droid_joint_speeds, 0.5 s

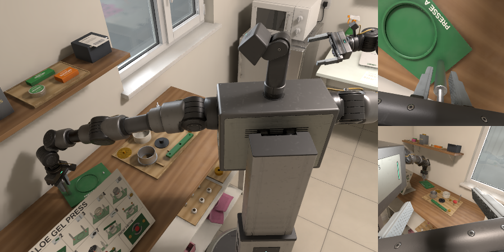R joints 49 67 -7 126 -46 49 -107, 374 -235 556, -4 99 -15, 92 10 38, 110. L joints 21 78 -82 14 -50 52 121, 99 889 78, 0 0 -100, -97 24 0, 30. Torso joints 847. Base. Camera -723 218 1156, 74 6 -66, 2 -100 -7

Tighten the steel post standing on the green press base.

[0.00, 0.00, 0.00, 0.00, 0.00, 0.00, 0.00, 0.00, -0.01, 0.01, 0.02, 0.03, 0.00, -0.02, 0.30, 1.00, 0.000, 0.000, 0.000, 0.000]
